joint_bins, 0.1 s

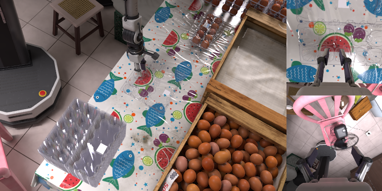R joints 116 0 67 0 -48 0, 680 -247 199, 0 0 -100, 0 -100 0, 96. L joints 111 53 87 -109 -14 97, 486 640 34, 24 24 -94, 70 -71 0, 31. Torso joints 757. Camera 1225 253 1228, -44 26 -86, 28 95 14

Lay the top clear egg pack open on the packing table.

128 128 128 128 128 128 255 140 134 133 134 119 116 83 128
